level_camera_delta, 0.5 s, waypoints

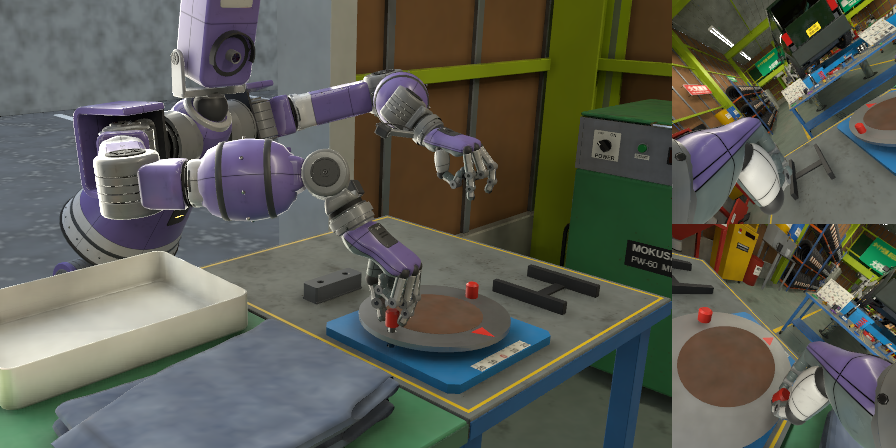R 87 441 988, 0 100 -1, 86 -1 -50, 6, tips 16 32 124, 16 62 126, 7 45 63, -10 43 56. L 251 352 1337, 30 91 -28, -67 41 62, 0, tips 22 -44 80, 17 -49 125, 6 -44 75, -11 -71 121. Base. Camera 505, 0 30 96, 100 -1 0

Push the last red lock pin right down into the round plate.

R500508500500500500494t501511497i502487496r500499501 L500500500t501500500i500500500m500500500r500500500 B500500500
